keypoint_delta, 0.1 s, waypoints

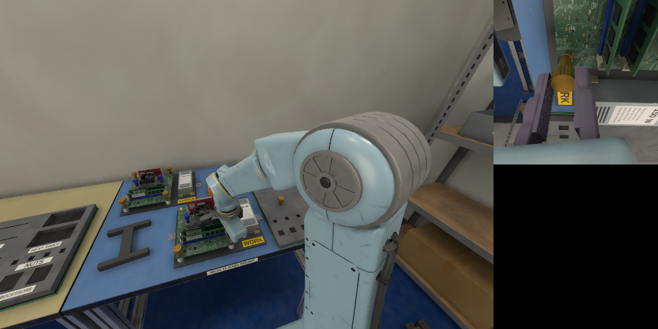R -56 480 364, 0 100 0, -52 0 86, 21. Camera 526, 0 53 85, 100 0 0

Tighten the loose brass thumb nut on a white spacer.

R503500501483500517516500485
